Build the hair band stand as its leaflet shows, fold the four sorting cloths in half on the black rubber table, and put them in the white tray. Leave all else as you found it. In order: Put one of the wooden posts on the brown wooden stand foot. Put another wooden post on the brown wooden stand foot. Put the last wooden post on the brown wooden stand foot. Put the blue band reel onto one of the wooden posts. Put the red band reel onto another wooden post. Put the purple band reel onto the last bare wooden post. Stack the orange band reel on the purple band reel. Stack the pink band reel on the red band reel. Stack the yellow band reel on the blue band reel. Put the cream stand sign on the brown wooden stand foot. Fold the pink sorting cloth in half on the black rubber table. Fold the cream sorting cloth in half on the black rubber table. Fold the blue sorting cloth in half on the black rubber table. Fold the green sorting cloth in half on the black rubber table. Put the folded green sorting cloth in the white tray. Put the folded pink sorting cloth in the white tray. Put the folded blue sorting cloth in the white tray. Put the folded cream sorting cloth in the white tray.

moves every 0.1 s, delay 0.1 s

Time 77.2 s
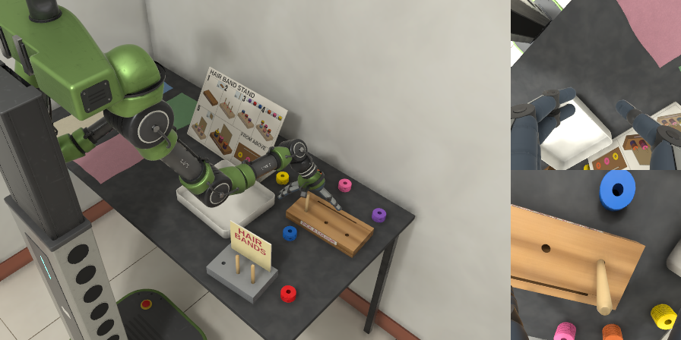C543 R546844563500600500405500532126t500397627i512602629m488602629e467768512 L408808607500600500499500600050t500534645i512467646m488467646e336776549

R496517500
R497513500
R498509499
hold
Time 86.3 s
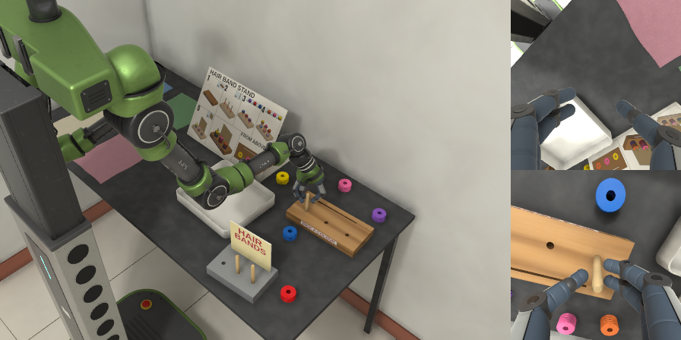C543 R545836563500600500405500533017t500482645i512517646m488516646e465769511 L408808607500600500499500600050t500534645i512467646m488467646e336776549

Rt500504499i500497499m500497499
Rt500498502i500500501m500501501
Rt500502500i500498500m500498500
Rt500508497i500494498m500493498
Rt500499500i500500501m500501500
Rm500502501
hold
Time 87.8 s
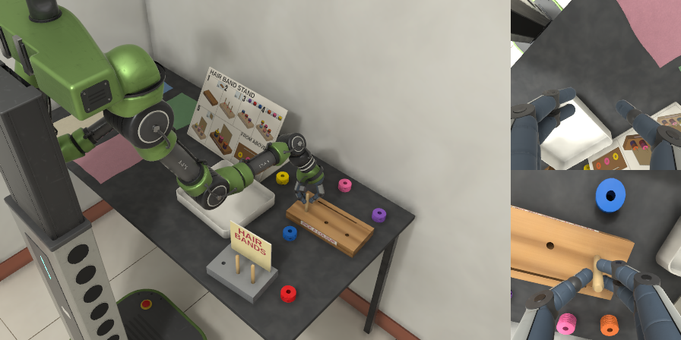C543 R545836563500600500405500533004t500489646i512509647m488510647e465769511 L408808607500600500499500600050t500534645i512467646m488467646e336776549

Rt500502499i500498499m500498499
Rt500505497i500496497m500495497
Rt500508495i500494496m500493496
hold
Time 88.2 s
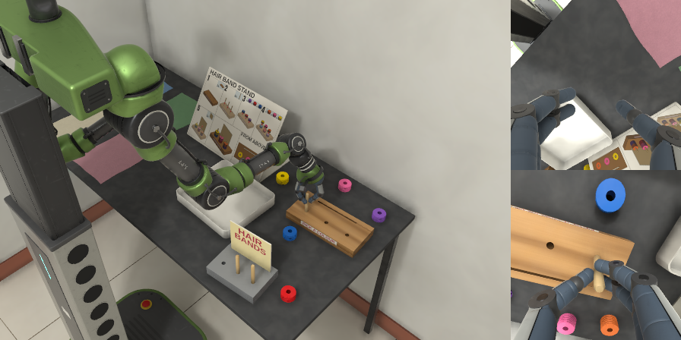C543 R545836563500600500405500533000t500490645i512506647m488509647e465769511 L408808607500600500499500600050t500534645i512467646m488467646e336776549

Rt500508497i500494498
hold
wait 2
R499497500
R499496500
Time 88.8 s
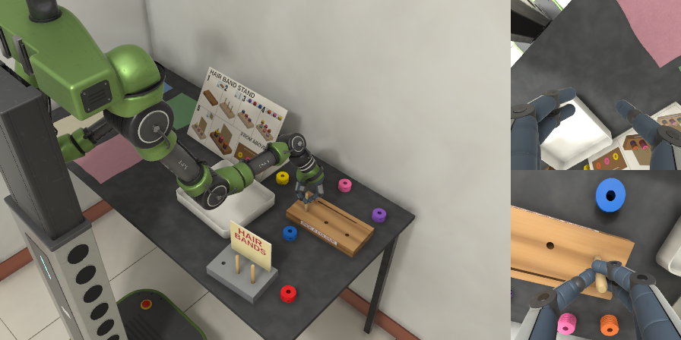C543 R545836563500600500405500533000t500492645i512504646m488508646e465769511 L408808607500600500499500600050t500534645i512467646m488467646e336776549

R499495500
R499495499
hold
hold
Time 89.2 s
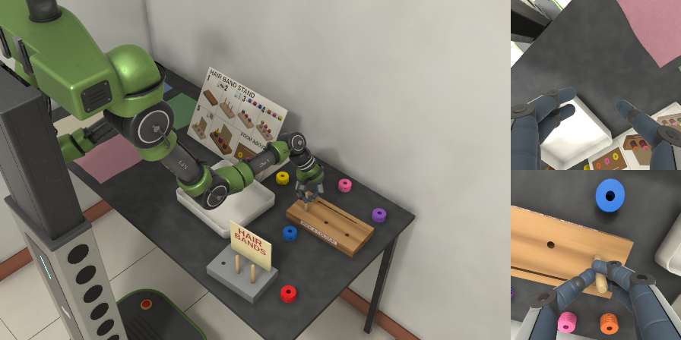C543 R544835563500600500405500533000t500492645i512503646m488508646e465769511 L408808607500600500499500600050t500534645i512467646m488467646e336776549

hold
hold
R500495500
R500492500
R499489500
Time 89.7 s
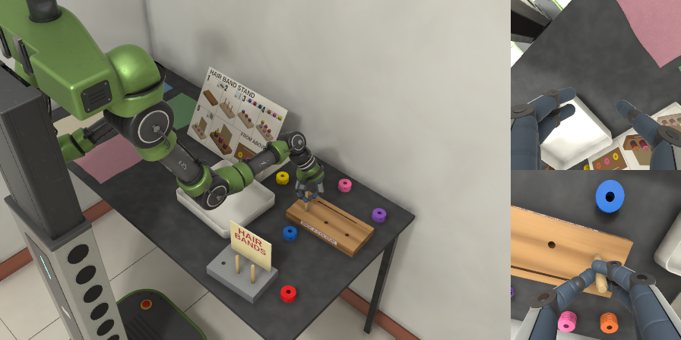C543 R545834563500600500405500533000t500492645i512503646m488508646e465769511 L408808607500600500499500600050t500534645i512467646m488467646e336776549

R499489499
R499489499
R499489499
hold
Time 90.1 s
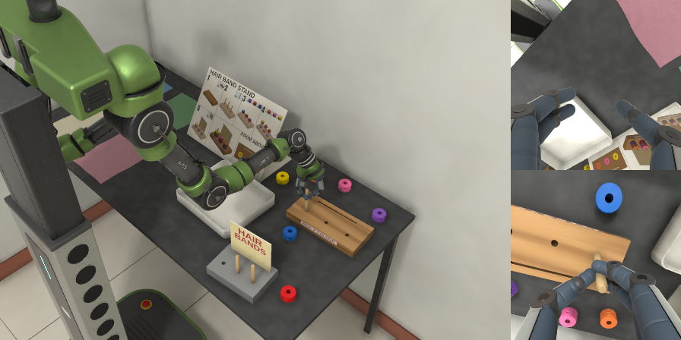C543 R545831563500600500405500533000t500492645i512503646m488508646e464770510 L408808607500600500499500600050t500534645i512467646m488467646e336776549

R499495499
hold
hold
hold
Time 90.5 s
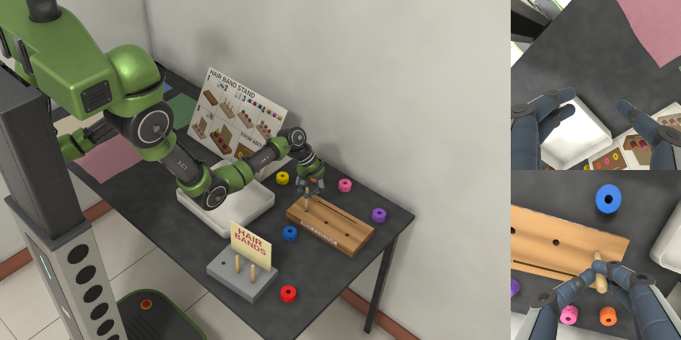C543 R545830563500600500405500533000t500492645i512503646m488508646e464770510 L408808607500600500499500600050t500534645i512467646m488467646e336776549

hold
R499501500
R499503500
R499505500
R500506499
R500508499
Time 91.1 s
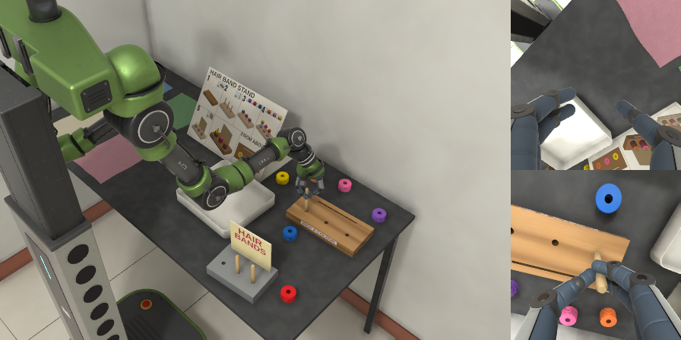C543 R544831563500600500405500533000t500492645i512503646m488508646e464770510 L408808607500600500499500600050t500534645i512467646m488467646e336776549

R500510499
R500511499
R500510499
R500509499
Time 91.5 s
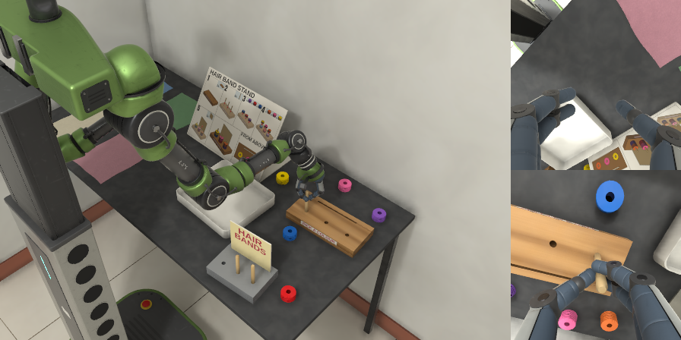C543 R545834563500600500405500533000t500492645i512503646m488508646e465769511 L408808607500600500499500600050t500534645i512467646m488467646e336776549

R500506499
R500504499
hold
hold
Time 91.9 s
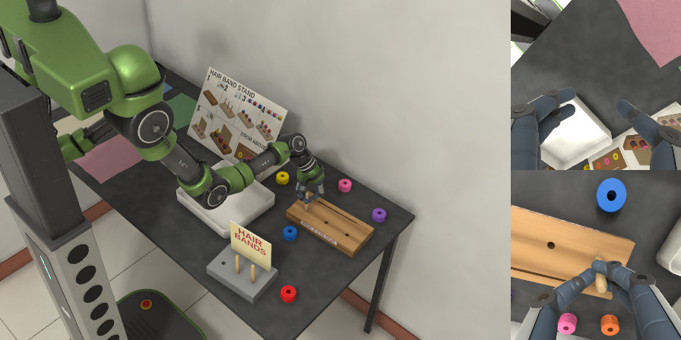C543 R545836563500600500405500533000t500492645i512503646m488508646e465769511 L408808607500600500499500600050t500534645i512467646m488467646e336776549

hold
Rt500505498i500498499m500495498
Rt500483505i500515505m500516505
Rt500443503i500565502m500558502
Rt500417490i500592487m500583489
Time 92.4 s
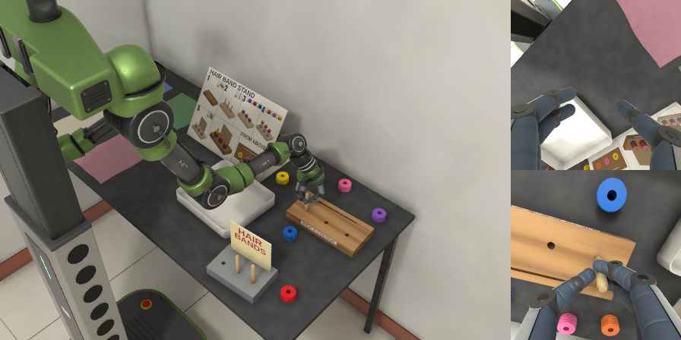C543 R545836563500600500405500533009t500486647i512509648m488515649e465769511 L408808607500600500499500600050t500534645i512467646m488467646e336776549

Rt500423479i500581479m500576479
Rt500453478i500545479
Ri500519486m500521485
Rt500492493
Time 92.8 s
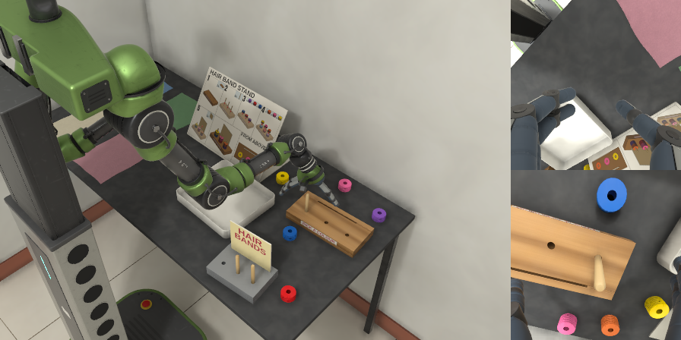C543 R545836563500600500405500533126t500402631i512597633m488597633e465769511 L408808607500600500499500600050t500534645i512467646m488467646e336776549

hold
Rt500498498
hold
Rm500503498
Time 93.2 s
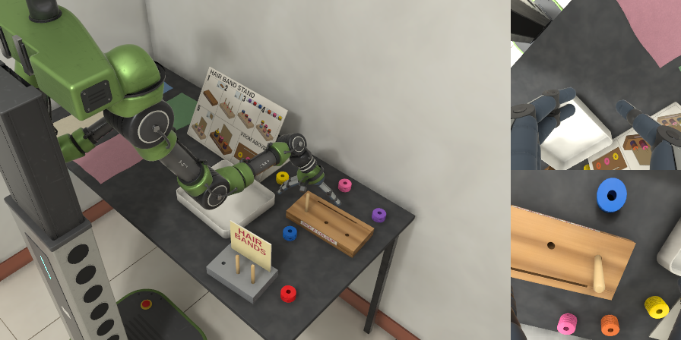C543 R545836563500600500405500533126t500397627i512600630m488600630e465769511 L408808607500600500499500600050t500534645i512467646m488467646e336776549

hold
hold
hold
R499500499500498500500
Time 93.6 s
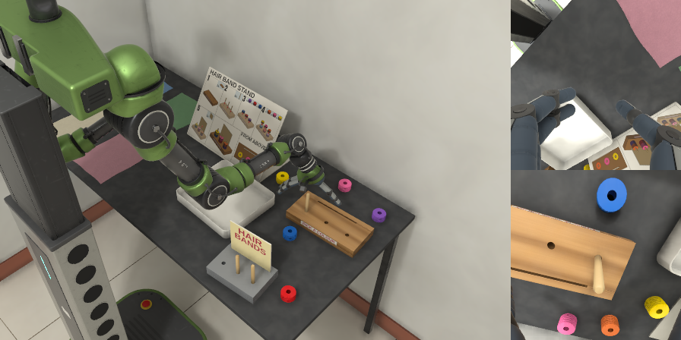C543 R545836563500600500405500533126t500397627i512600630m488603628e465769511 L408808607500600500499500600050t500534645i512467646m488467646e336776549

R499501500500496500500
R499504500500492500500
R499506500500488500500
R498508499500485500500
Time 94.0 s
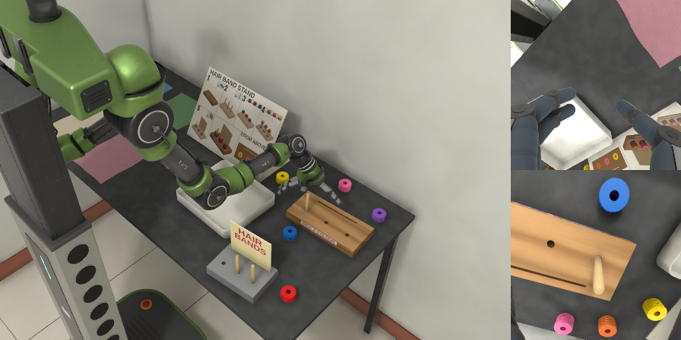C543 R545837563500600500404500528126t500397627i512600630m488603628e465769510 L408808607500600500499500600050t500534645i512467646m488467646e336776549

R498509499501482500500
R498510500501480499500
R498511500501479499500
R498513500500479499500
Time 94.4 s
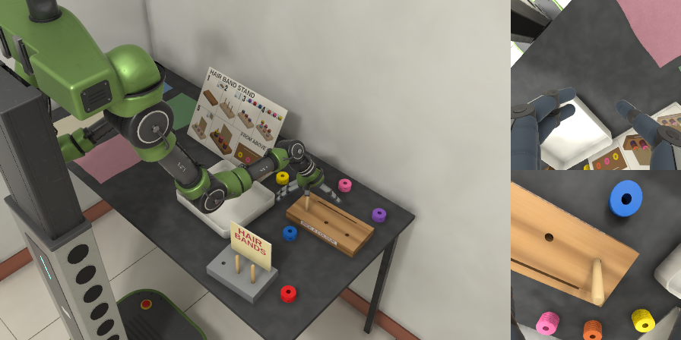C543 R545840563500600500400500509126t500397627i512600630m488603628e463771508 L408808607500600500499500600050t500534645i512467646m488467646e336776549

R498515500500479500500
R498515500500479500500
R498514500500480500500
R498512500501480500500
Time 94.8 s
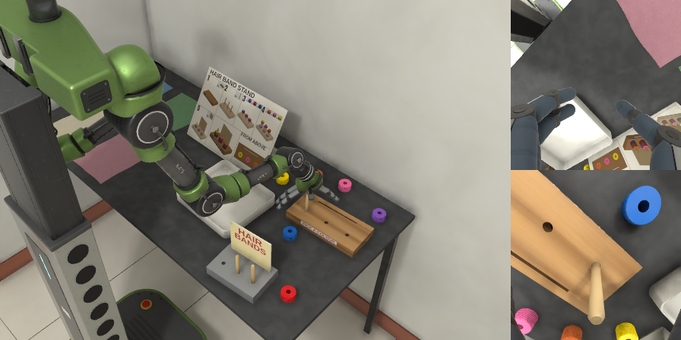C543 R544845563500600500401500486126t500397627i512600630m488603628e462771506 L408808607500600500499500600050t500534645i512467646m488467646e336776549

R498511499501482500500
R498510499501487500500
R499509499
R499508499
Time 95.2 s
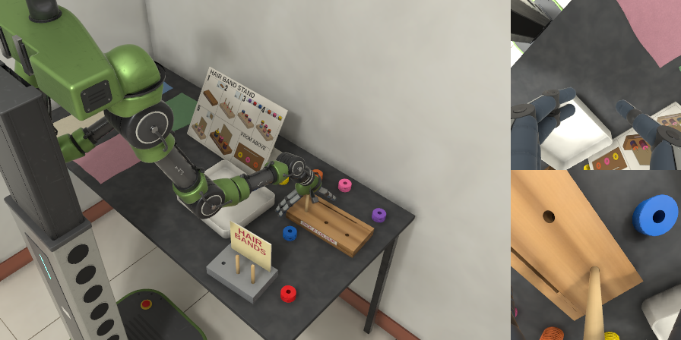C543 R544849563500600500405500468126t500397627i512600630m488603628e462772505 L408808607500600500499500600050t500534645i512467646m488467646e336776549

R500506500
hold
hold
R499500499
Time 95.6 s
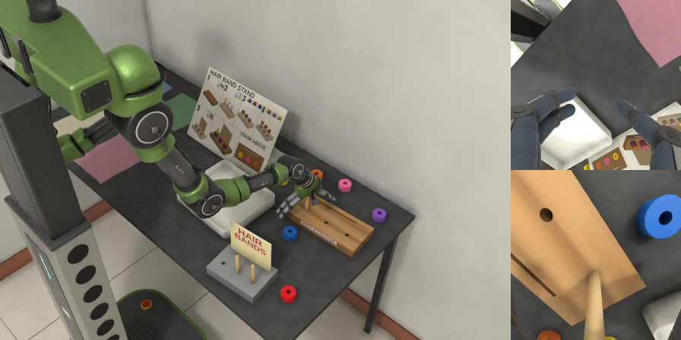C543 R544851563500600501406500467126t500397627i512600630m488603628e462772505 L408808607500600500499500600050t500534645i512467646m488467646e336776549

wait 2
R499502500
R499505500
R499508500
R499508500
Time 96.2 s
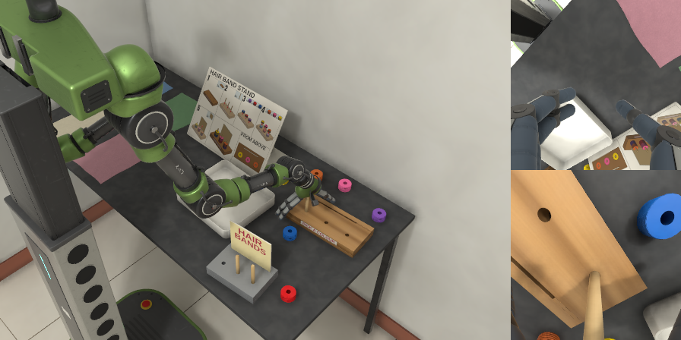C543 R544852563500600501406500467126t500397627i512600630m488603628e462772505 L408808607500600500499500600050t500534645i512467646m488467646e336776549

hold
R500503499
hold
hold
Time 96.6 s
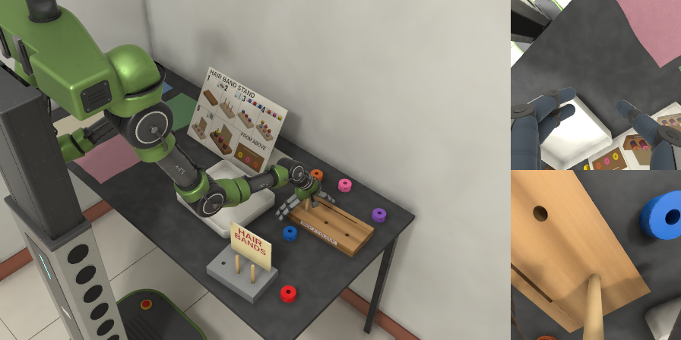C543 R544853563500600501406500467126t500397627i512600630m488603628e463771506 L408808607500600500499500600050t500534645i512467646m488467646e336776549

R499501499
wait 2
R499503499
R499505499
R499507499
R499508499
